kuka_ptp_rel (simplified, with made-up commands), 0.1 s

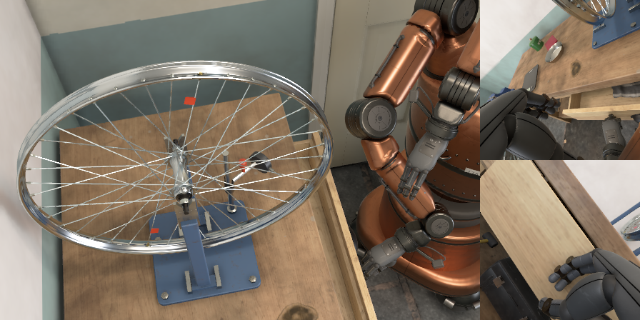R joints 14 102 33 85 25 -91 -45, 530 -42 758, 31 -20 -93, 79 -48 37, 19, tips 13 23 104, 20 55 105, 5 55 105, -8 34 56. L joints -87 53 -65 121 42 13 -3, 428 -42 1091, 0 0 -100, -100 0 0, 81, tips 13 10 103, 18 -89 104, 3 -89 105, -11 -90 102. Torso joints 201. Camera 1194 105 2245, -43 -35 -83, -57 82 -5

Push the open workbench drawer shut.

R: PTP_REL {A1 -0.08, A2 0.29, A3 -1.53, A4 -2.33, A5 -1.58, A6 0.62, A7 0.55}
R: GRIP(20.7)
R: SET_middle({middle_x 0.1, middle_y 1.2, middle_z -0.2})
